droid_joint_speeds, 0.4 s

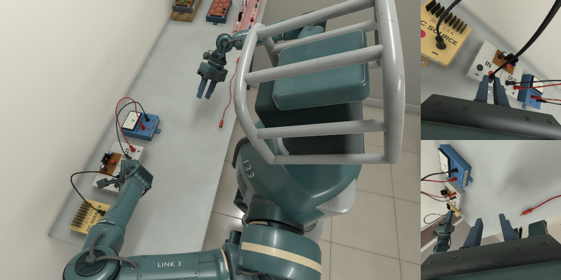R joints 107 102 -117 121 -65 57 -133, 349 -330 153, 27 59 -76, -53 -57 -63, 36. L joints 104 21 -127 105 -137 47 -50, 545 51 109, 63 -18 -75, 18 -91 37, 12. Torso joints 450. Base. Camera 121 282 909, 17 -48 -86, -97 -25 -5

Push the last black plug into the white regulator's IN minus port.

[0.00, 0.00, -0.01, 0.00, 0.00, -0.01, 0.00, 0.67, -0.06, -0.38, -0.07, -0.31, 0.18, 0.55, -0.50, 1.00, 0.002, 0.000, 0.000, 0.000]
